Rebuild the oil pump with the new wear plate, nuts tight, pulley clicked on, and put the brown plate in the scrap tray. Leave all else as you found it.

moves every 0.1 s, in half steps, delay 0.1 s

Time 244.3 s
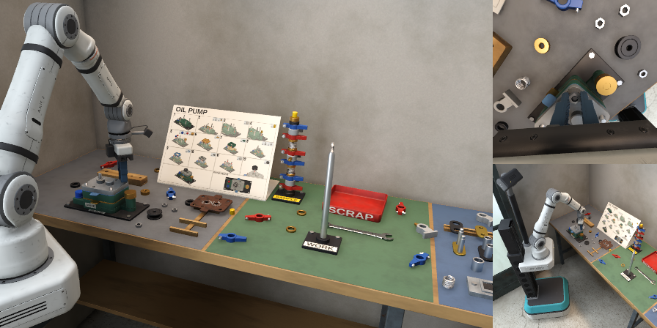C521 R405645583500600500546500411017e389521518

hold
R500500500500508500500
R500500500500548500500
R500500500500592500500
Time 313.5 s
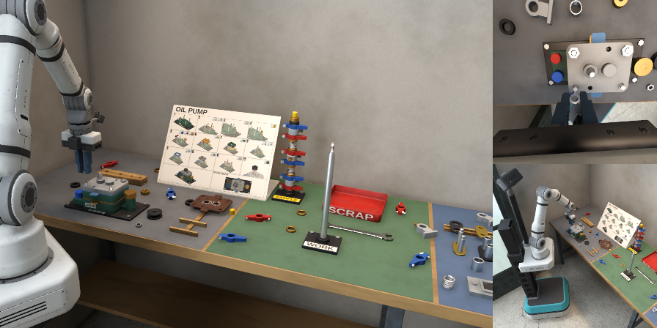C521 R378636576500600500595501470016e376513507

R501538498
R500532500
R500524500501500498500
R500518500
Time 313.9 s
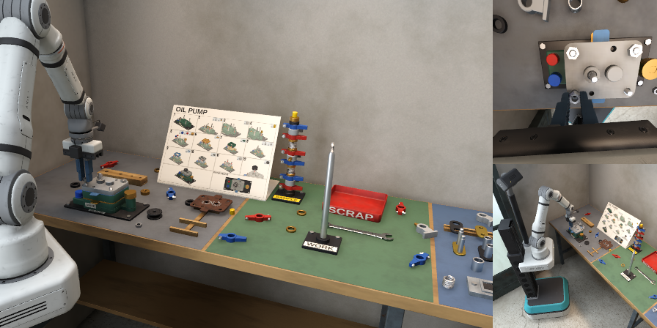C521 R378643575500600500595500470016e376515511

R500510500
R500508500
hold
hold
R500502500500546500500
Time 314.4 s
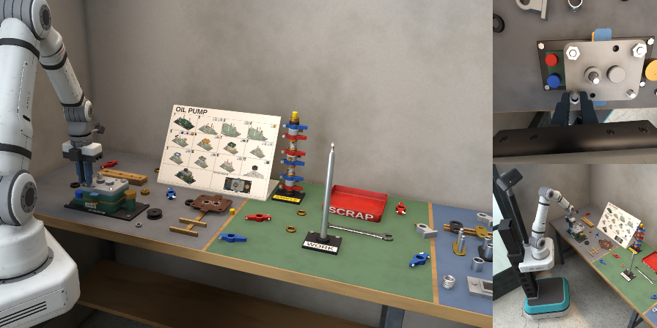C521 R378645575500600500595500470016e376516513

R500502500500592500500
R502502501499616502500
R502502501499618502500
R503502500500618500500
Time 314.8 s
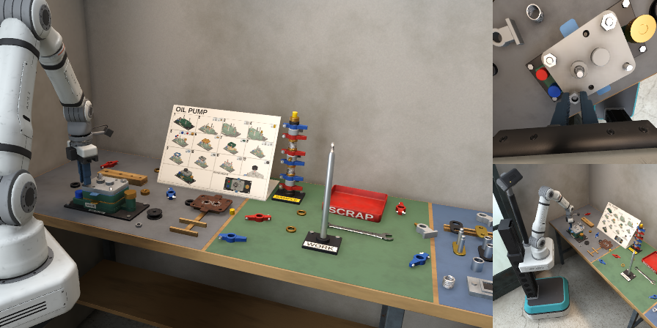C521 R378645575500600500561500421016e376516513

R503502500500618500500
R503502500500618500500
R503502500499618502500
R501502498499618502500
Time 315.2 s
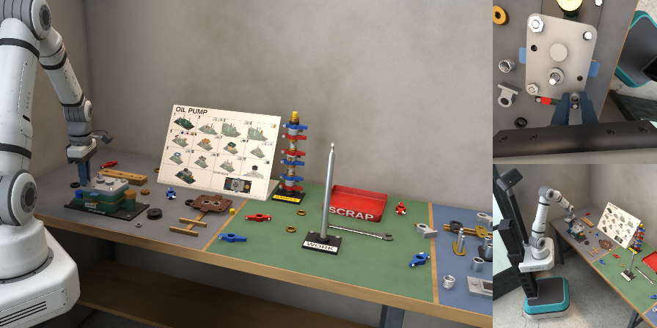C521 R378645575500600500483501402016e376516513

R502502497500618500500
R502502497498618499500
R502502497499618502500
R502502497499618502500
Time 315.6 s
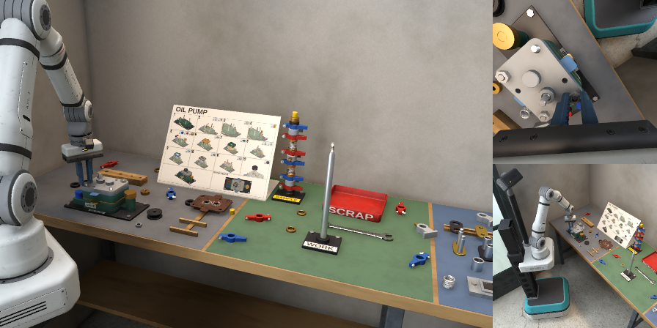C521 R378645576500600501416501446016e376516513

R501502496497618500500
R501502496497618500500
R501502496499618502500
R501502496499618502500
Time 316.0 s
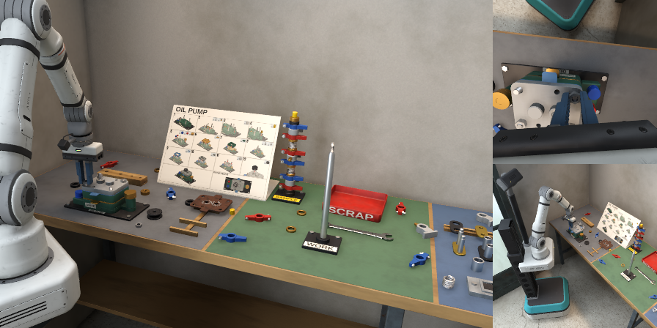C521 R378645576501600501403500526016e376516513

R500502497499618502500
R500502497499618502500
R500502497499618502500
R500502497499618502500
